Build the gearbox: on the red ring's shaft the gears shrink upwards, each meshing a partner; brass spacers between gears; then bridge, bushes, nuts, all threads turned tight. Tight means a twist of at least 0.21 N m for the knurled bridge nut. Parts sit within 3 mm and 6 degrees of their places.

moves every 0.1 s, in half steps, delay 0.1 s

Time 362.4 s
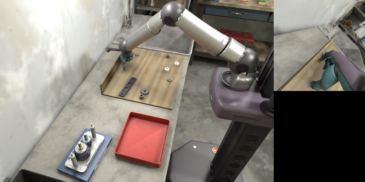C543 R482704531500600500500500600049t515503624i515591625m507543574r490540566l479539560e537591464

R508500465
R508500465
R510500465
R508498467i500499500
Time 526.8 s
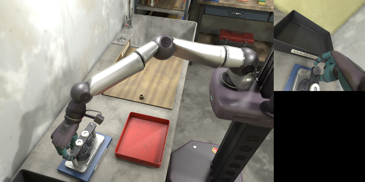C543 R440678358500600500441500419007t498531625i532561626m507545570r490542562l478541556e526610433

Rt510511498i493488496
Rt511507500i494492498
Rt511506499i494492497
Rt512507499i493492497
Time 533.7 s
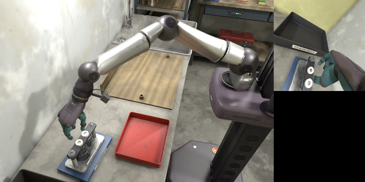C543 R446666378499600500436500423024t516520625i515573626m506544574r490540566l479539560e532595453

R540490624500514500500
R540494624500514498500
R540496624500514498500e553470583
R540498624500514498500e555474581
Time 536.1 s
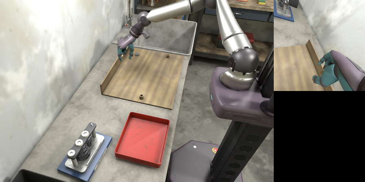C543 R486675513499600500406500466024t516520625i515573626m506544574r490540566l479539560e594594515

R538522620500514500500
R538526618500514500500
R538526618500514500500
R538530618502512500500
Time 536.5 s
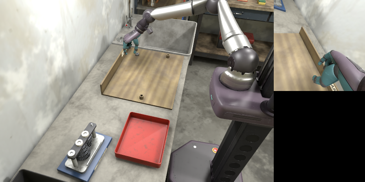C543 R493680535500600500403499474024t516520625i515573626m506544574r490540566l479539560e599602518

R538532616502512500500e507552516
R535536608502512500500e499558516
R532538598500512500500e497558512
R528538584500510500500
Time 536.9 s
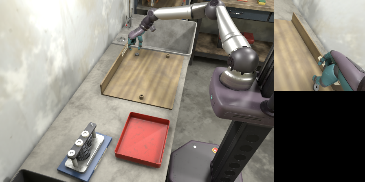C543 R499686556500600500402500481024t516520625i515573626m506544574r490540566l479539560e600612521

R523540569
R517538549
R512536529
R507524516
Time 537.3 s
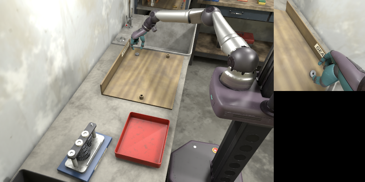C543 R502694566500600500401500484024t515520625i515573626m506544574r490540566l479539560e597620522

R504514504
R502502500
hold
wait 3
R500498496
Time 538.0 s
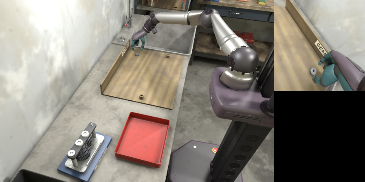C543 R503696567500600500401500484024t516520625i515573626m506544574r490540566l479539560e597621522

R500498494
hold
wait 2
R500504498
R498514500
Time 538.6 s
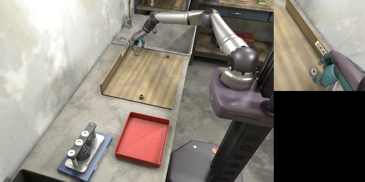C543 R503696567500600500401500484024t516520625i515573626m506544574r490540566l479539560e596621522

R498526498
R498534498
R500530498
R502524498
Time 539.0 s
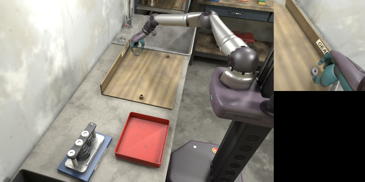C543 R502701567500600500401500484024t516520625i515573626m506544574r490540566l479539560e595625522

R502516498
R502510498
hold
hold
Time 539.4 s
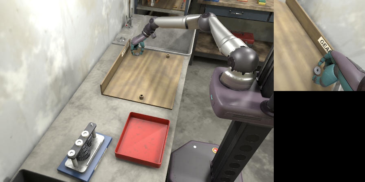C543 R502704567500600500401500484024t516520625i515573626m506544574r490540566l479539560e595626522

hold
Rt500507500i500494500
hold
R504498498t499506500i499494500
Rt500506500i500494500
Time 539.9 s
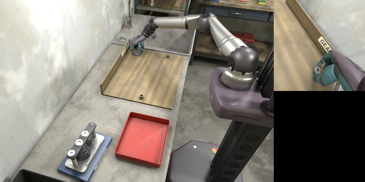C543 R502704567500600500401500484015t516526625i516569626m506544574r490540566l479539560e595626522

Rt500506500
Rt500503499i500495499
Rt500507497i501491497m500500498r500500499l500500499
Rt501511496i502487496m500500497r500500497l501500497
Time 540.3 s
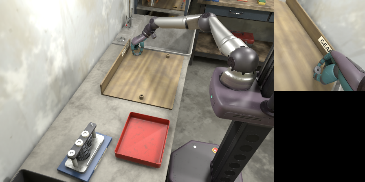C543 R502704567500600500401500484013t515527625i515566626m506544574r490540566l479539559e595626522

Rt501513496m500500497
R502490496m500500497r500500497l501500497
R502482496m500500497r500500497
R502472498t501512497m500500497r500500497l500500498
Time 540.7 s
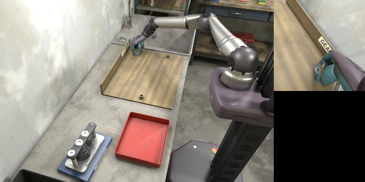C543 R502703567500600500401500484012t515528624i516566626m506544570r490540562l479539556e595626522

R502466498m500500497r500500497l500500498
R500460498
R500456498m500500497r500501497l500501498
R500466498
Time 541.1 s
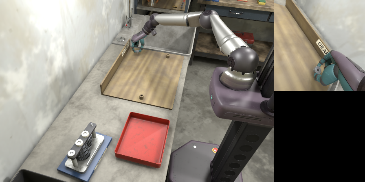C543 R502697567500600500401500484012t515528624i516566626m506544566r491540559l479539553e596621522

R502482498t502512497m500500497l500501498
Rm500501498r499501499l500501499
hold
hold
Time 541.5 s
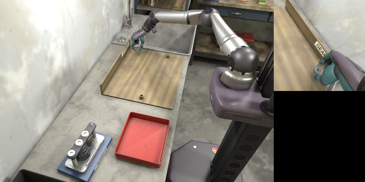C543 R502695567500600500401500484012t516528624i516566626m506545563r490541557l478541552e596620522

R499478486r500501499l500501499
R494460474500498500500e512478499
R487444453500496500500
R481444431500494500500
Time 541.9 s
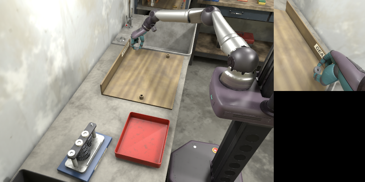C543 R501689563500600500401500483013t516528624i516566626m506545563r490542556l478542551e598617521

R474444407500490500500
R471448392500488500500
R468452384500486500500
R468456380500486500500
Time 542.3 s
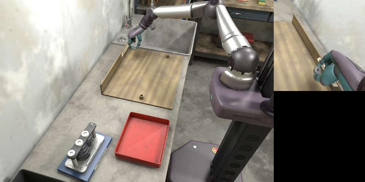C543 R496680545500600500403500476013t516528624i516566626m506545563r490542556l478542551e599605519

R466462378500484500500e489456485
R464464378500484500500e485462483
R464466378498486500500
R466468376498486500500
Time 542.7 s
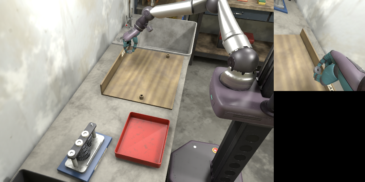C543 R489674523500600500406500467013t516528624i516566626m506545563r490542556l478542551e597597516

R466470374500486500500
R466472376500484502500
R464474376500484500500
R464476376500484500500e456476475
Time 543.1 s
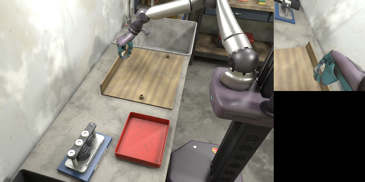C543 R482669501500600500409500458012t516528624i516566626m506545563r490542556l478542551e590590511

R464478374500486500500
R466480374500486502500
R466480376500486502500
R466482376498484500500
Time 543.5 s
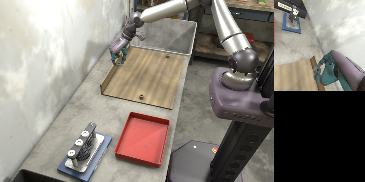C543 R476665478500600501413500450012t516528624i516566626m506545563r490542556l478542551e581585506

R464484376498484500500
R464486374500484500500e437492460
R464486374500486500500e435494456
R466486374500486500500e435496454
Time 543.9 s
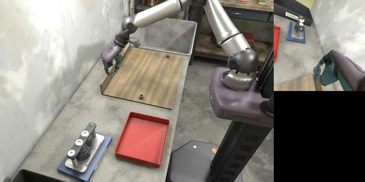C543 R469663456500600500419500442012t516528624i516566626m506545563r490542556l478542551e570583498

R466488376500486500500
R466492376500484502500
R466496376500484502500
R464498376500484502500
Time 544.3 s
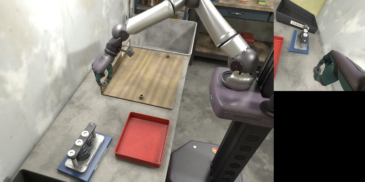C543 R462662433500600500425500434012t516528624i516566625m506545563r490542556l478542551e558583488

R464500376500486500500
R466504378500486500500e432528434
R468510384498486500500
R471516394498488502500
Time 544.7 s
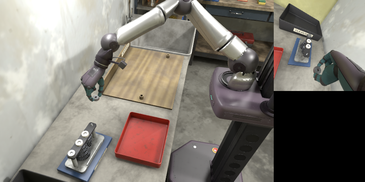C543 R455663410500600500431500428012t516528624i516566626m506545563r490542556l478542551e546587476

R476522413500492502500
R481526429500494502500
R489530453
R494530472
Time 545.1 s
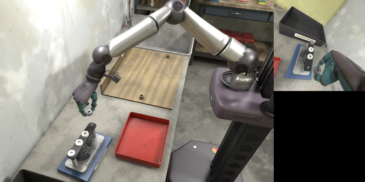C543 R451668396500600500434500425012t516528624i516566626m506545563r490542556l478542551e538592467

R499520490
hold
hold
R502498502
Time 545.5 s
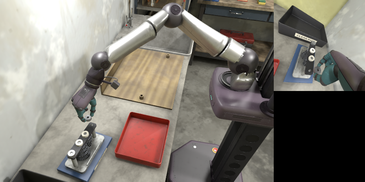C543 R451670395499600500434500425012t516528624i516566625m506545563r490542556l478542551e537593466

hold
R504500500
R513510491
R523520484
R521522485
R514518493
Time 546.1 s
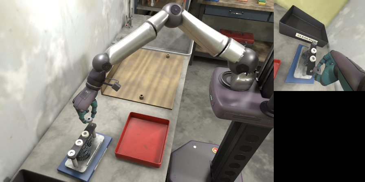C543 R453673393499600500434500424012t516528624i516566626m506545563r490542556l478542551e537593465

R506512500
R502510502
R502506502
R502504502
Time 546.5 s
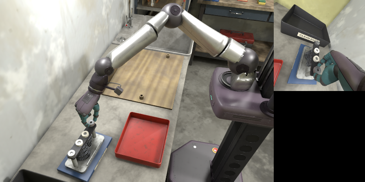C543 R454676392499600500434500425012t516528624i516565625m506545563r490542556l478542551e536593465

R502504502
R502506502500504500500
R502506500500524500500
R502506500500546500500
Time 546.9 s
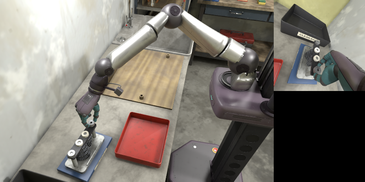C543 R454677393500600500433500426013t516528624i516565625m506545563r490542556l478542551e537592464

R504500498500570500500
R504502498500586500500
R504500500500594500500e540412313
R502498502500598500500t505512497i501490497m500500499r500501500
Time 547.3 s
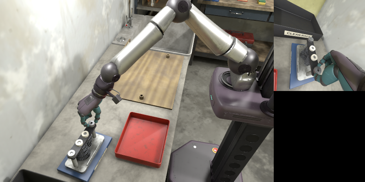C543 R454677392501600500408501461012t513528624i516565625m506545563r490542556l478542551e542575439

R502498502500602502500
R502496502502610502500
R502496500502622502500e519534358
R502496500502602502500
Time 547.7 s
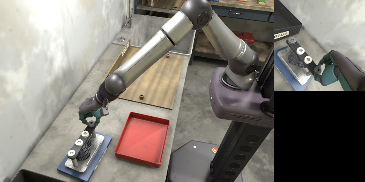C543 R454677393501600499403501525012t516528624i515565625m506545562r490543556l478542551e548573410

R504496498502560502500
hold
R504496500
hold
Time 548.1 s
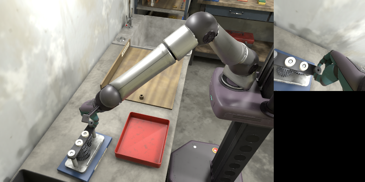C543 R454677393500600500418500557012t516528624i515566625m506545562r490543556l478542551e549577404

Rt502511497
Rt501505499i501495499
Rt500499500i500501500
Rt500497500i500502500
hold
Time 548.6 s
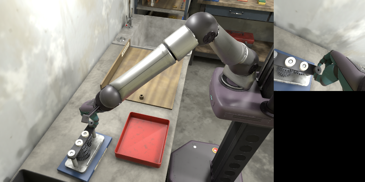C543 R454677392500600500418500557015t516527624i515568625m506545562r490543556l478542551e549577403

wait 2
R502500502
R502504500
R502504500500480500500
R502502500500446500500
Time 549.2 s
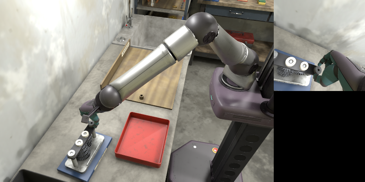C543 R454677392500600500418500557017t515525624i515569625m506545562r490543556l478542551e548577404

R502498502500418500500
R502498504498404500500m500500501r500500501l500500501
R502500502498402500500t500499500m500499506r500497503l500499504
R502500502498404500500m500500507r500498506l500499503
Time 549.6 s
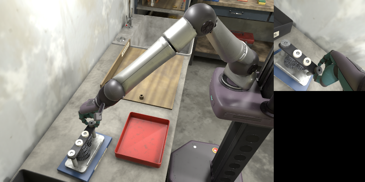C543 R454678392501600501401501511017t515525624i515568625m506545563r490543557l478542551e546572420

R502498500498404502500i500501500m500500506r500499504l501498505
R502496500498406502500m500501504r500500503l500500503
R502494500498404500500m500500502r500500502l500500502
R502492500498404500500i501497500m500500502r500500502l500500502
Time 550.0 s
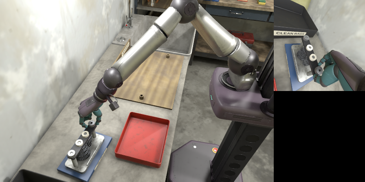C543 R454679392500600502412501453020t515524624i514573626m506544571r490541562l478540556e539582451

R502490502496416500500i502494499r500500502e470632620
R506492498494448500500i502492499r500500502
R510494495496476500500m500499501l501499501
Ri500499500
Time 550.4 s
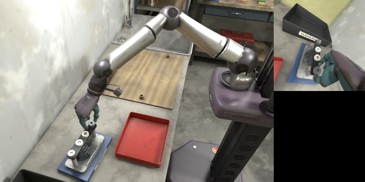C543 R454678392500600500440500420018t515523624i516568625m506544572r490541565l478540558e535598467

Ri499501500
Rt499502500
hold
hold
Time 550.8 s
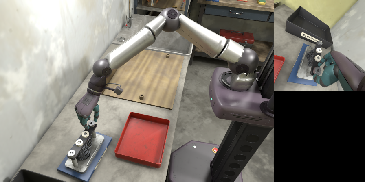C543 R454678392500600500441500419017t515524624i515569625m507543573r490541565l479539559e535599467

R504500502
R504502504
hold
hold
hold
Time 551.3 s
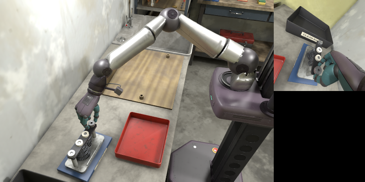C543 R454678392500600500441500419016t515525624i515569625m507543573r490541565l479539559e535599467

Rt500505500i500496500m500500502r500500501l500500501
hold
Rt501500500i500496500
Rt500502500i501500500
Rt501507499i501496499m500501499r500500499l500500499
R502498500t501512497i501492498m500500497r500500497l500500497
Rt501513496i501489497m500500497l501500497
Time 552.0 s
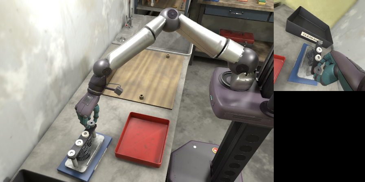C543 R454678393500600500441500419013t515527625i515565625m507544573r490541565l479539559e535599467

Rt501512497m500500497r500500497l501501497
Rm500500497r500500497l501501497
Rm500500497
Rm500500497r500500497l500500498
Rm500500497l500500498
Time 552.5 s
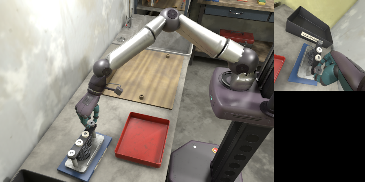C543 R454678392500600500441500419012t515527624i515565625m507544569r490541561l479540555e535599467

Rm500500497r500501497l500500498
hold
Rm500500497l500501499
Rm500501498r499501499l500501499
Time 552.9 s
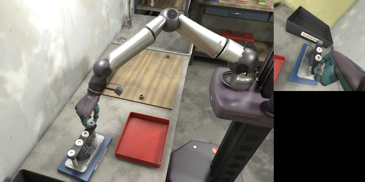C543 R454678392500600500441500419013t515527624i515565625m507544565r491541557l479540552e535599467

hold
hold
Rm500501499r500501499l500501499
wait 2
Rt501507498i501493498m500500501r500499501l500499501
Rt500496500i500504500m500499503r500499502l500499502
Rt498495500i501505500r500499503l501499502
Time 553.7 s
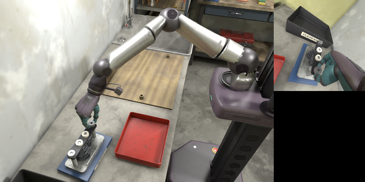C543 R454678392500600500441500419015t515525624i515565625m507545564r490542557l478541552e535599467

Rt493498500i506503500m500500503l501500502
Rt487502500i512498500m500500502r500500502l501500502
Rt485507500i514494500m500500502r500500502
Rt490508500i510492500m500500502
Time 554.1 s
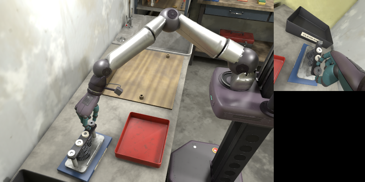C543 R454678392500600500441500419015t502525625i527566625m507544567r490541560l479541554e535599467

Rt499510500i503492499r500500501l500500501
Rt507512500i496489498r500500501
Rt510513499i493488497m500500501
Rt511508500i494492498l500500501
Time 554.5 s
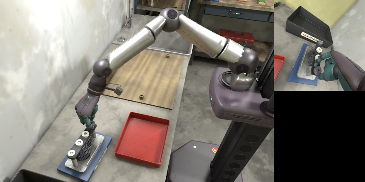C543 R454678393500600500441500419003t500533625i530557625m507545569r490541561l478541555e535599467

Rt511507499r500500501
Rt511507499i494492497
Rt512508498i494492496
Rt513509498i494492496
